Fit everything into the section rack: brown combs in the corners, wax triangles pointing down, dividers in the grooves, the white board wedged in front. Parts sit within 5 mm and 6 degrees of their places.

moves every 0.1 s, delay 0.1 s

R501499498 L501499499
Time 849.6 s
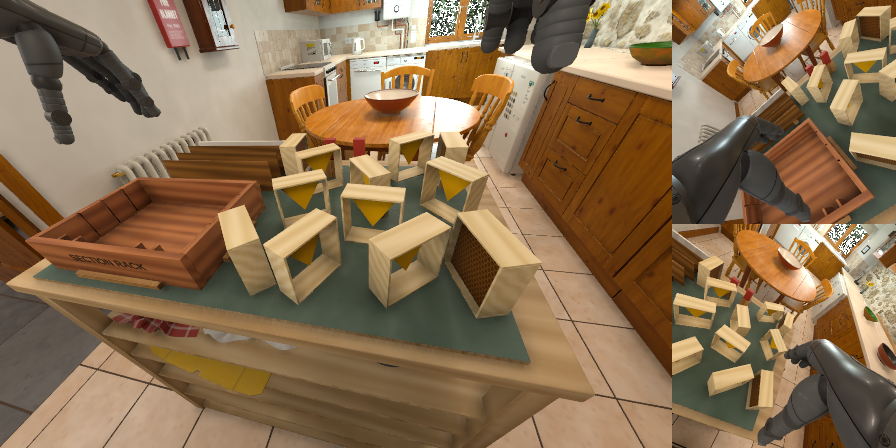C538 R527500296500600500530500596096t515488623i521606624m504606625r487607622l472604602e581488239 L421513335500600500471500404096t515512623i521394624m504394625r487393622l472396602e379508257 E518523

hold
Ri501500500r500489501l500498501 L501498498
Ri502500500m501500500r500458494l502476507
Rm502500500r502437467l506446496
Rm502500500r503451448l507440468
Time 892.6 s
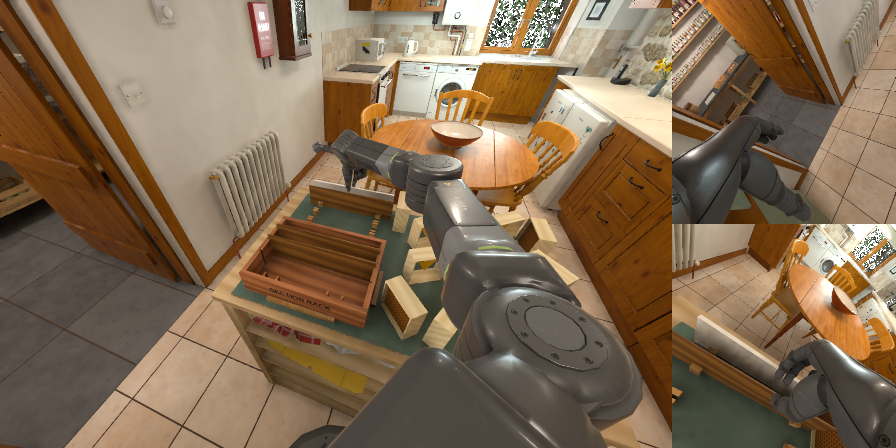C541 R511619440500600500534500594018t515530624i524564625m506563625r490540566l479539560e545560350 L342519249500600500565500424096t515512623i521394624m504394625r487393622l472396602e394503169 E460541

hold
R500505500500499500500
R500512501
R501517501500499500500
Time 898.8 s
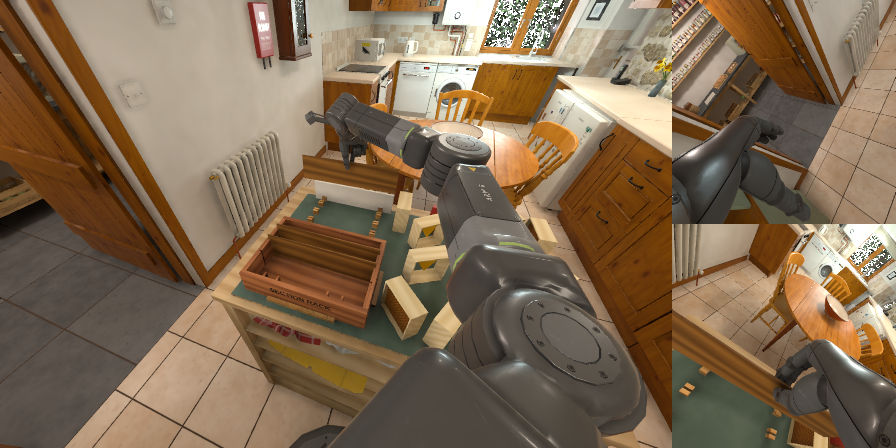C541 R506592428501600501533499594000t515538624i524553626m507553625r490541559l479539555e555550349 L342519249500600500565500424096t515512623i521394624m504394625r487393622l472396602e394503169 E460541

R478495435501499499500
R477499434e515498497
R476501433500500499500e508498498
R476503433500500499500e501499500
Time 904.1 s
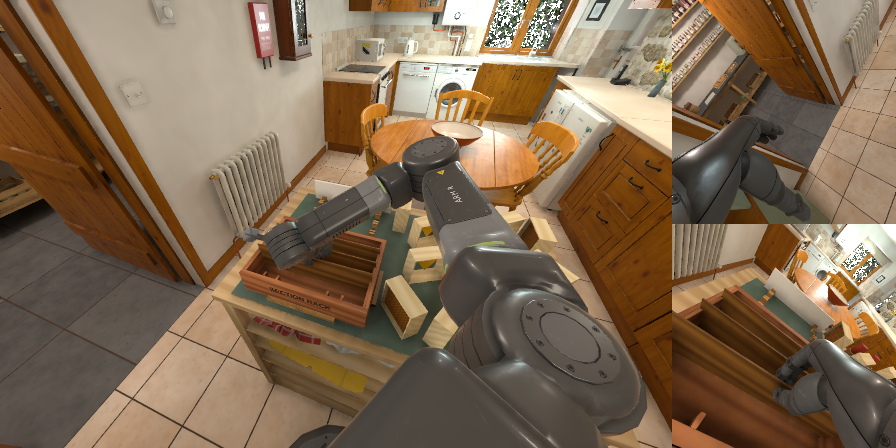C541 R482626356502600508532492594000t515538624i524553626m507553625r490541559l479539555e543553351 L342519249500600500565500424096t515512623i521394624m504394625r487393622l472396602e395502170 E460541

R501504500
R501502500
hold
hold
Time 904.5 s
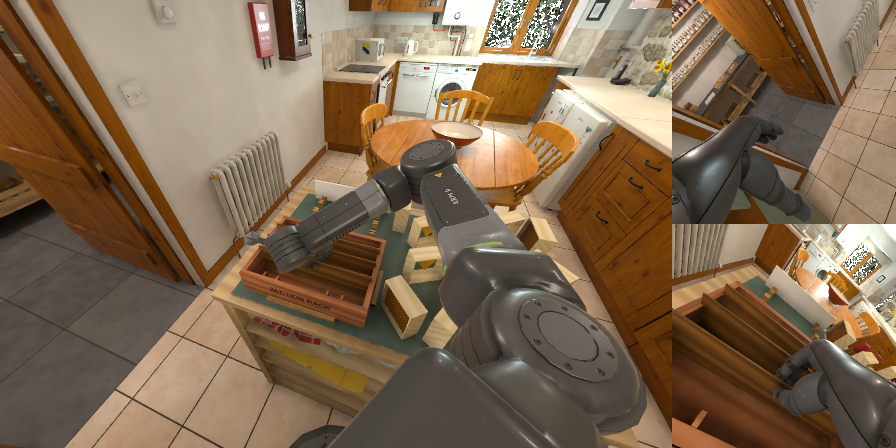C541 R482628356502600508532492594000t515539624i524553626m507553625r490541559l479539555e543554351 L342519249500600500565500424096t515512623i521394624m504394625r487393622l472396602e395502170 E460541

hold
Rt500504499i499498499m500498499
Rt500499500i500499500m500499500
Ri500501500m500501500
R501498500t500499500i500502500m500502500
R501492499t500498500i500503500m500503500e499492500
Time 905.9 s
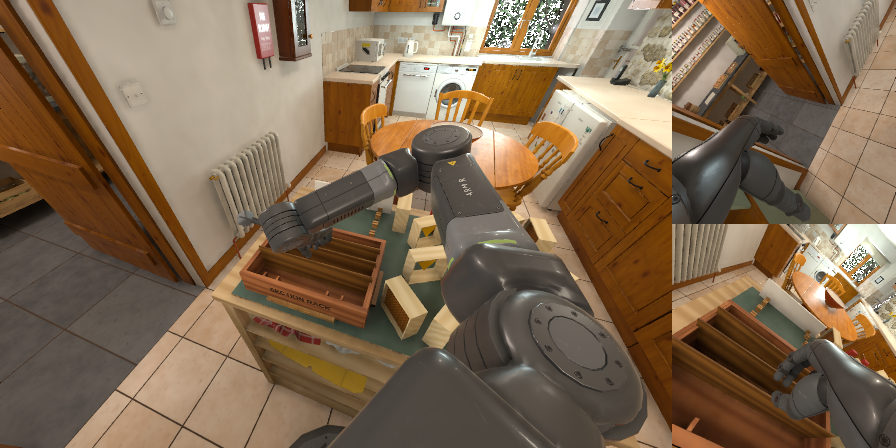C541 R482613356502600508532492594012t515533624i524561626m506560626r491540565l479539559e545547351 L342519249500600500565500424096t515512623i521394624m504394625r487393622l472396602e395503170 E460541

hold
hold
R501499499 B500500505
B500500518
B499501536
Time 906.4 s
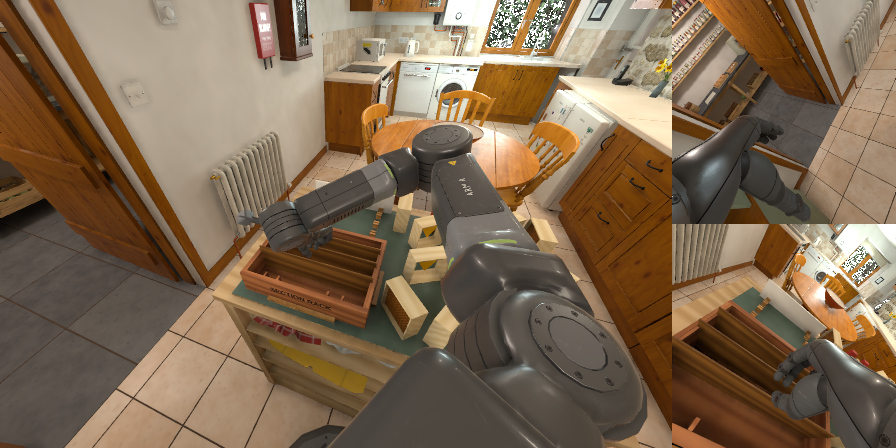C541 R482614356502600508532492594012t515533624i524561626m506560626r491540565l479539560e546547350 L342519249500600500565500424096t515512623i521394624m504394625r487393622l472396602e394503170 E460541

B499501553
B499501563
B499501565
B498501559
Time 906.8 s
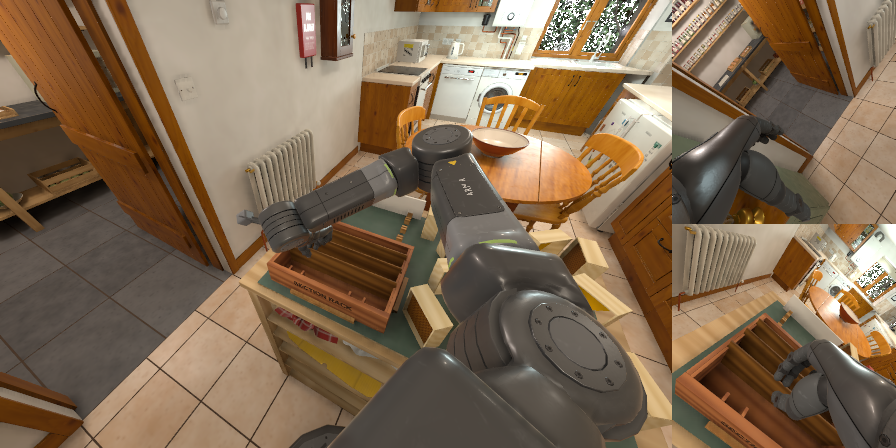C541 R482613356502600508532492594012t515533624i524561626m506560626r491540565l479539560e545547351 L342520249500600500565500424096t515512623i521394624m504394625r487393622l472396602e395503170 E460541

B499501547
B499500529
hold
hold
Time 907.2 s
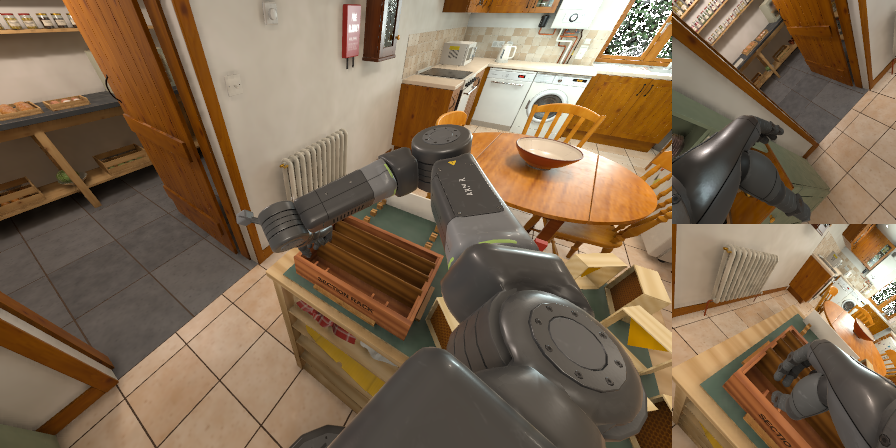C541 R482613356502600508532491594012t515533624i524561626m506560626r491540565l479539560e546547351 L342520249500600500565500424096t515512623i521394624m504394625r487393622l472396602e394503170 E460541

hold
hold
hold
hold
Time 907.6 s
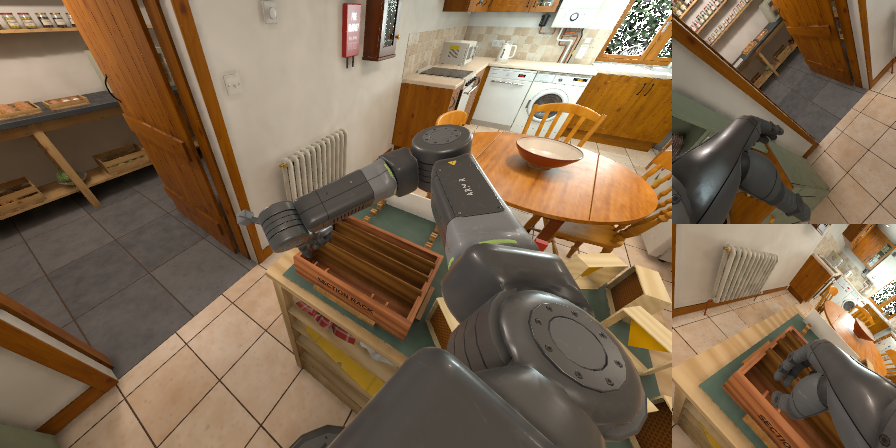C541 R482614356502600508532492594012t515533624i524561626m506560626r491540565l479539560e545547350 L342519249500600500565500424096t515512623i521394624m504394625r487393622l472396602e395503169 E460541

R509493507500501500500t500496500i500504500m500504500
R519488516t500495500i500505500m500505500
R531487527499503501500
R540490535499503501500
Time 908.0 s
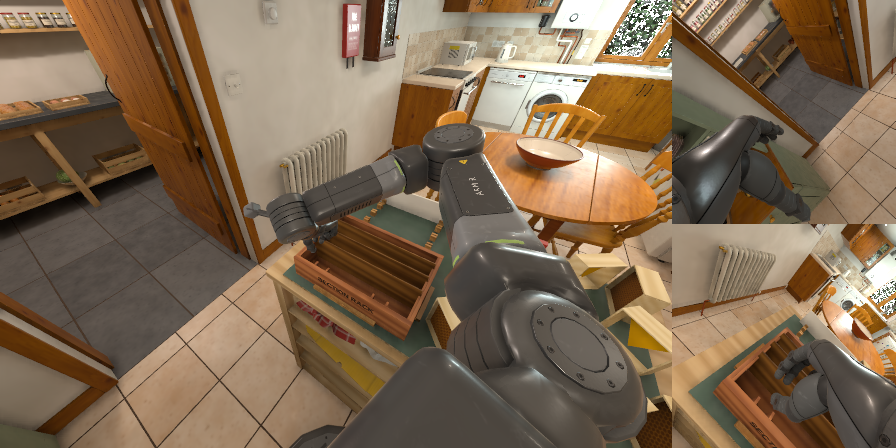C541 R486611360502600508533492594020t515529624i524565626m506564626r491540566l479539560e550547350 L342520249500600500565500424096t515512623i521394624m504394625r487393622l472396602e395503170 E460541

R547492541499504501500e551499485
R549494542499504500500e549499483
R550495543499505500500e544503482
R549496543499504500500e538505482
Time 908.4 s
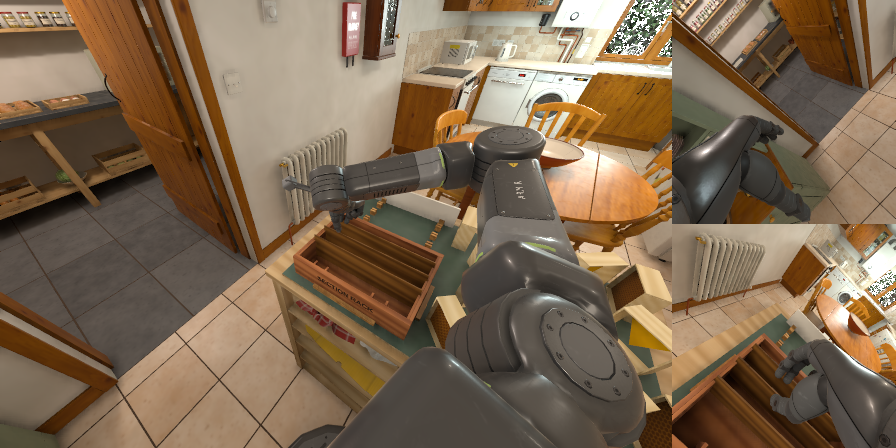C541 R506607379502600506539494592022t515528624i524566626m506565626r491540566l479539560e573546343 L342519249500600500565500424096t515512623i521394624m504394625r487393622l472396602e394502170 E460541

R550499544499504501500e533506482
R549500544499504501500
R549500544500505500500
R548500543500504500500
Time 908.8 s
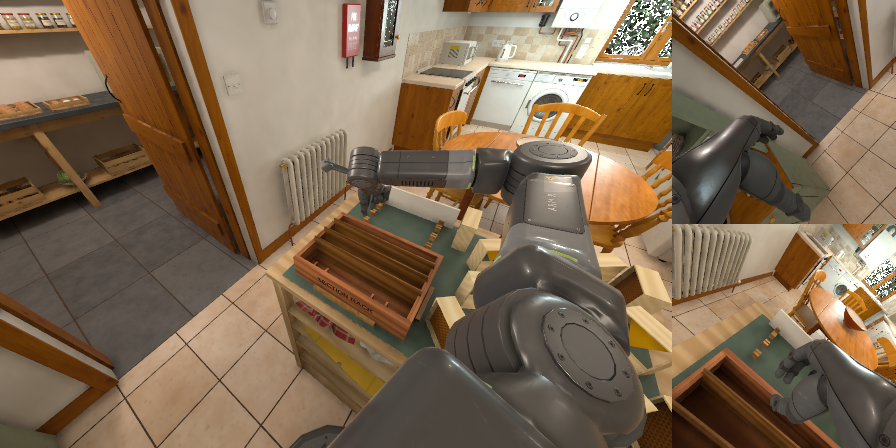C541 R524608394501600504544496590022t515528624i524566626m506565626r491540566l479539560e583549338 L342519249500600500565500424096t515512623i521394624m504394625r487393622l472396602e394503170 E460541

R549501544500504500500
R549502544499505501500
R549504544499505500500
R548504544499504500500
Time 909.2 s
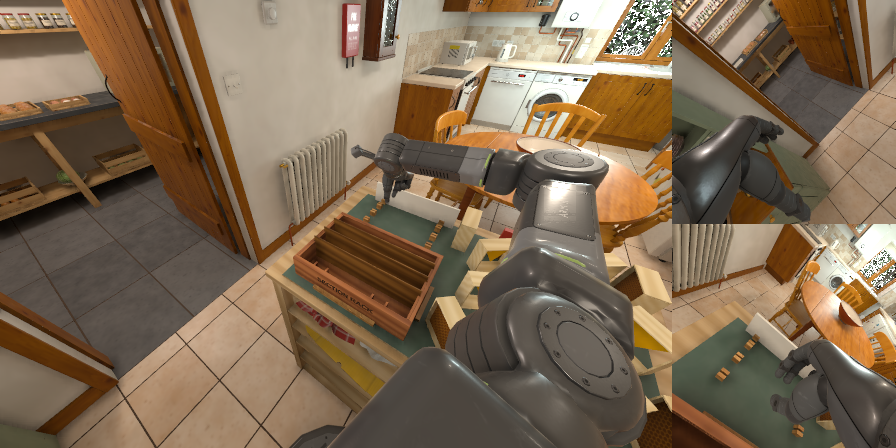C541 R546609414501600502550498587022t515528624i524566626m506565626r491540566l479539560e587551334 L342519249500600500565500424096t515512623i521394624m504394625r487393622l472396602e394503170 E460541

R548506543500504500500e491498507
R547508543500504501500e485498511
R544511540500504500500e479501514
R540515536500504500500e474505518
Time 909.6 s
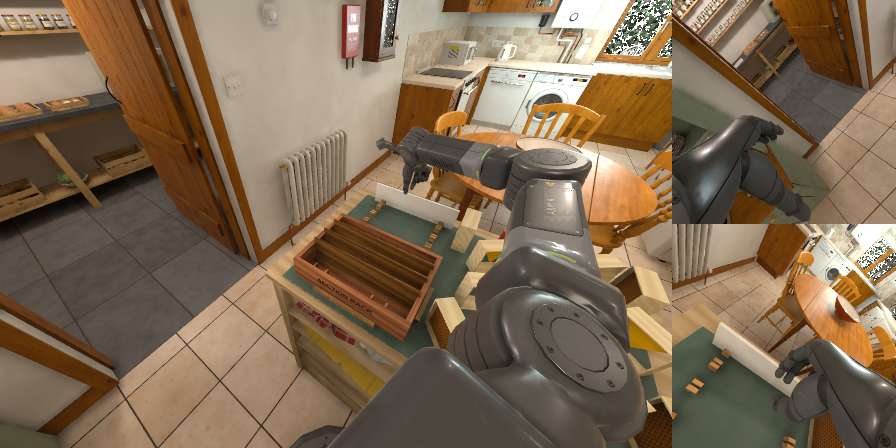C541 R565613431500600500555500584022t515528624i524566626m506565626r491540566l479539560e582551338 L342520249500600500565500424096t515512623i521394624m504394625r487393622l472396602e394503169 E460541

R528517527500503500500
R517516518
R506511508
hold
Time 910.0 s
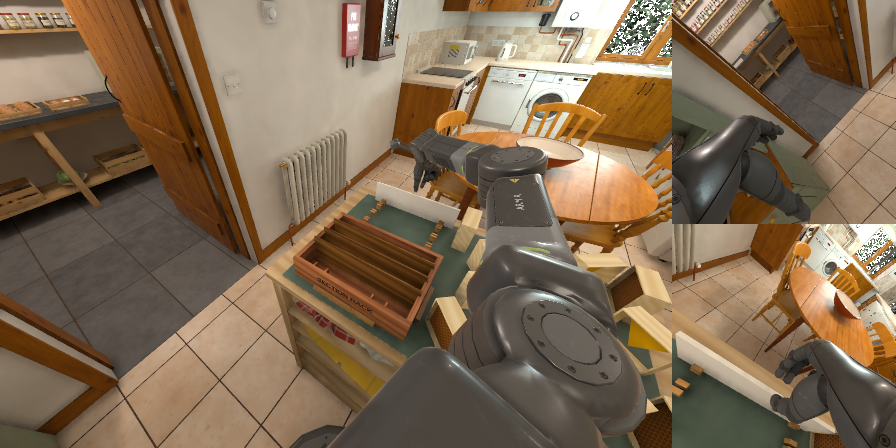C542 R574619439500600499557501582022t515528624i524566626m506565626r491540566l479539560e573554343 L342519249500600500565500424096t515512623i521394624m504394625r487393622l472396602e394503169 E460541

hold
R499498499
hold
hold
hold
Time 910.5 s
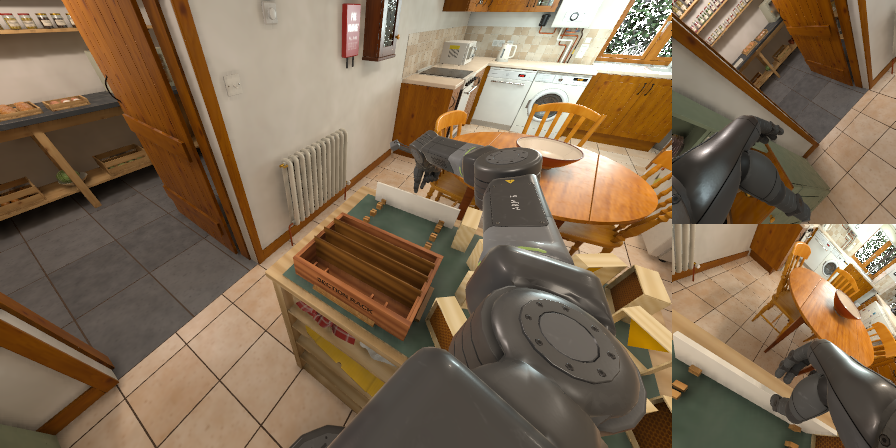C541 R574619440500600500557500582022t515528624i524566626m506565626r491540566l479539560e573554343 L342519249500600500565500424096t515512623i521394624m504394625r487393622l472396602e394503169 E460541

hold
R498499499
hold
hold
R499498499
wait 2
R500503498500501500500
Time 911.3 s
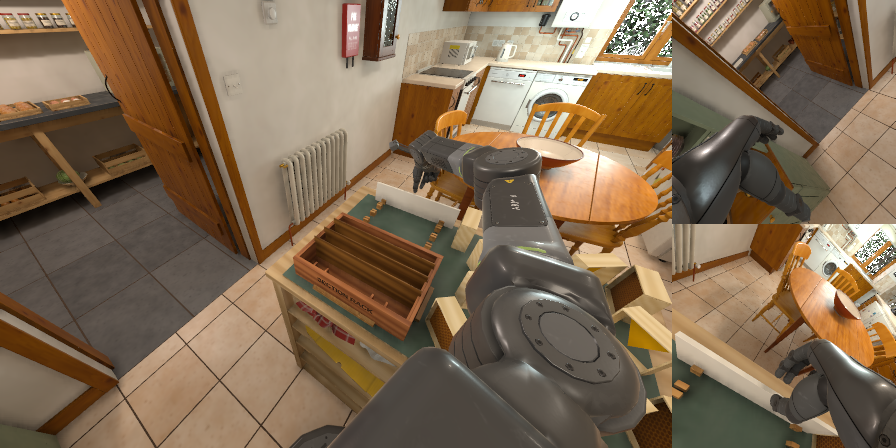C541 R574619440500600500557500582022t515528624i524566626m506565626r491540566l479539560e573554343 L342519249500600500565500424096t515512623i521394624m504394625r487393622l472396602e394503169 E460541

R500508498
R500512499
R500513499
R500513499
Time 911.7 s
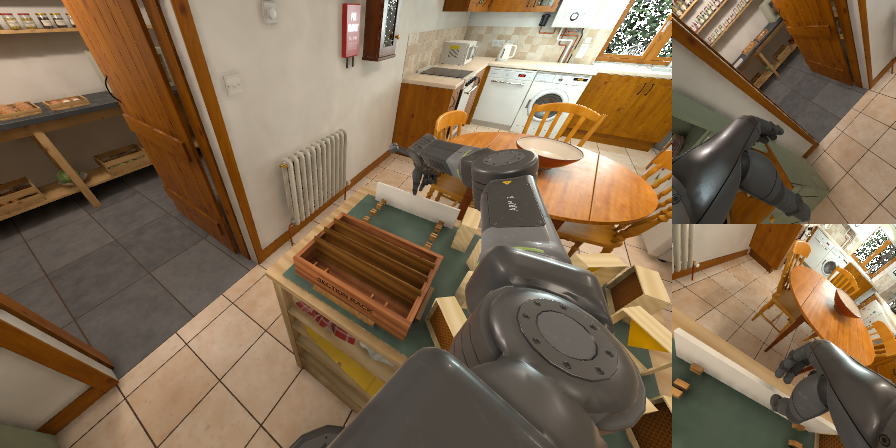C541 R574622440500600500557500582022t515528624i524566626m506565626r491540566l479539560e572555343 L342519249500600500565500424096t515512623i521394624m504394625r487393622l472396602e394503169 E460541

R500511499
R500508499
R500505499
hold
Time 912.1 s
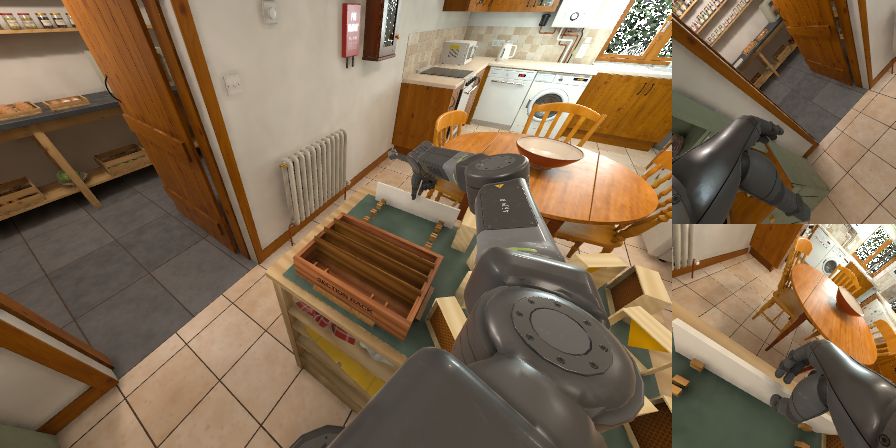C541 R574628439500600500557500582022t515528624i524566626m506565626r491540566l479539560e571557344 L342519249500600500565500424096t515512623i521394624m504394625r487393622l472396602e394503169 E460541

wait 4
R500498499
hold
hold
hold
Rt500505500i500493500m500494500
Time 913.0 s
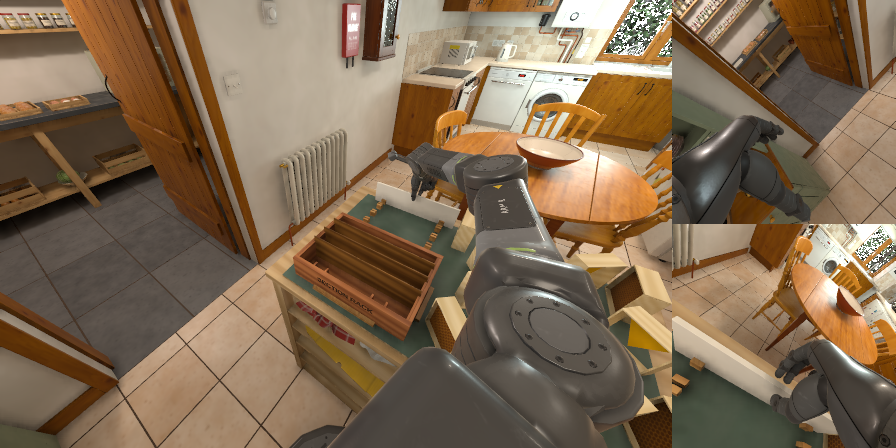C541 R574628439500600500557500582022t515528624i524566626m506565626r491540566l479539560e571558344 L342519249500600500565500424096t515512623i521394624m504394625r487393622l472396602e394503169 E460541

hold
Rt500505500i500493500m500494500
Rt500505500i500493500m500494500
Rt500504500i500493500m500494500
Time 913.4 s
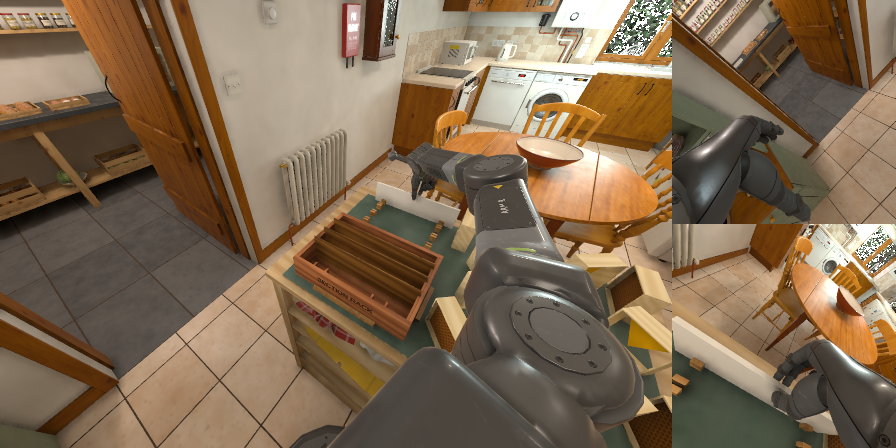C541 R574628439500600500557500582008t515534624i524557626m506558626r491540566l479539560e571558344 L342519249500600500565500424096t515512623i521394624m504394625r487393622l472396602e394503169 E460541

Rt500505500i500493499m500494499
Rt500502499i499496499m500499499
Rt501507497i499496498m500498498l500500499
Rt501512496i498494498m500496498r500500497l500500497
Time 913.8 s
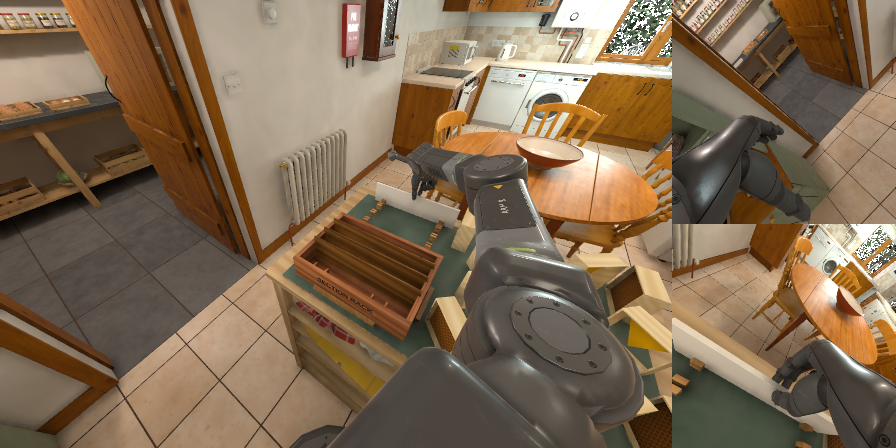C541 R574628439500600500557500582005t515534625i524554626m506555625r491540565l479539559e571558344 L342519249500600500565500424096t515512623i521394624m504394625r487393622l472396602e394503169 E460541

Rt501512496l501500497
Ri498494498r500500497
Rr499500497l501501498
Ri498493497l500500498
Rr500500497l500500498
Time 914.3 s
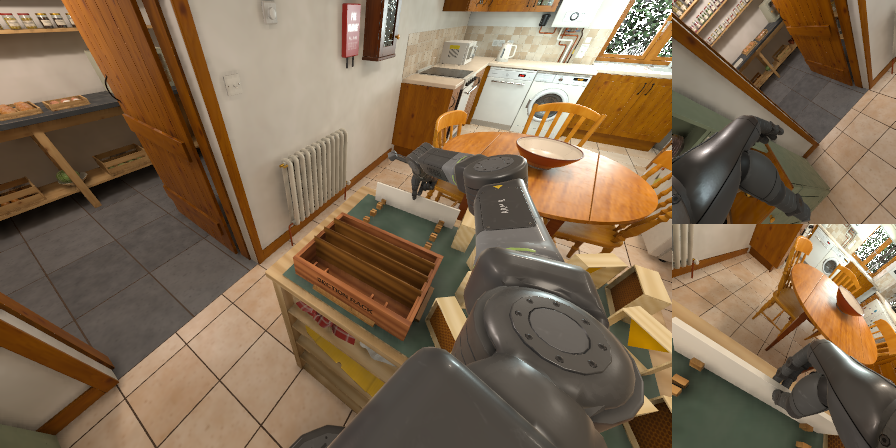C541 R574628439500600500558500582004t515536624i524554626m507555625r490540561l479540556e571558344 L342519249500600500565500424096t515512623i521394624m504394625r487393622l472396602e394503169 E460541

Rt501510497r500501497l500500498
Rl501499501
Ri499495498l501500501
hold
Rl501500501
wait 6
R500487499
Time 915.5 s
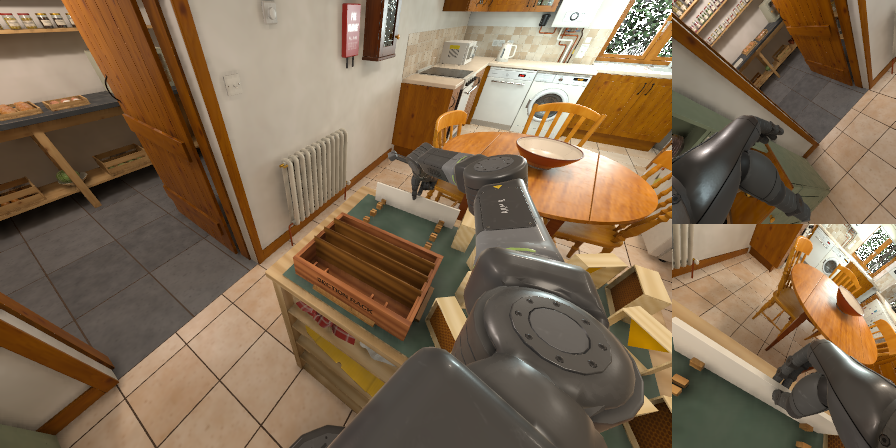C541 R574628439500600500557500582004t515536624i524554626m507555625r490541558l479539555e571558344 L342519249500600500565500424096t515512623i521394624m504394625r487393622l472396602e394503169 E460541

R500474499
R500460499
R499454498
R499451499
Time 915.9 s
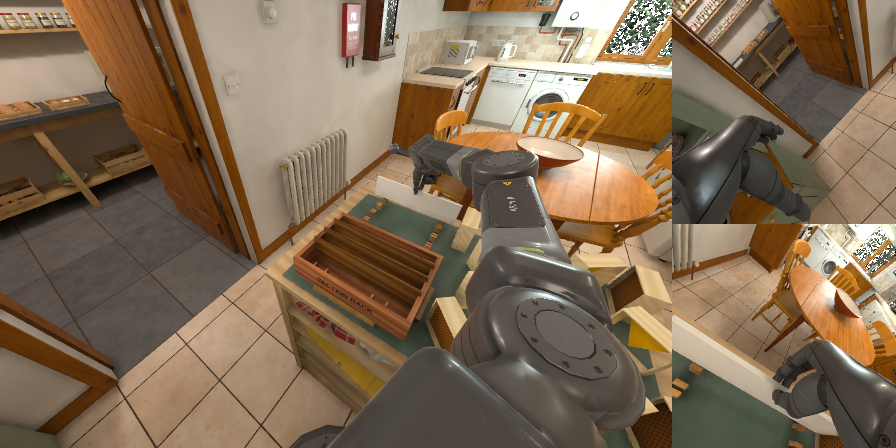C542 R574618439500600500557500582004t515536624i524554626m507555626r490541558l479539555e574553342 L342519249500600500565500424096t515512623i521394624m504394625r487393622l472396602e394503169 E460541

R500451499e505483497 Le500501500
R500455499e502483498
R499461499
R499475499
